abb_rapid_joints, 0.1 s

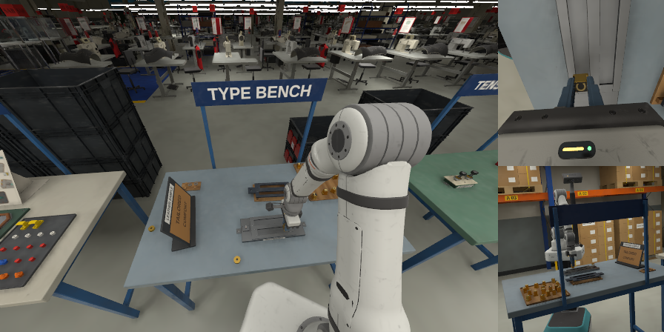R joints -27 28 131 1 21 -93, 409 177 62, 0 0 -100, 87 49 0, 19. Torso joints 594. Base. Head 23 42. Camera 1 183 753, 68 29 -67, 39 -92 0
MoveAbsJ [-26.8,28.5,130.6,0.9,21.0,-93.2], vmax, fine, tool0;
g_MoveTo 19.4;
Set_torso [594.3];
Set_base [0.0,0.0,0.0];
Set_head [22.9,42.0];

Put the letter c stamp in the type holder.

MoveAbsJ [-26.6,29.3,130.2,0.9,20.6,-93.3], vmax, fine, tool0;
g_MoveTo 0.0;
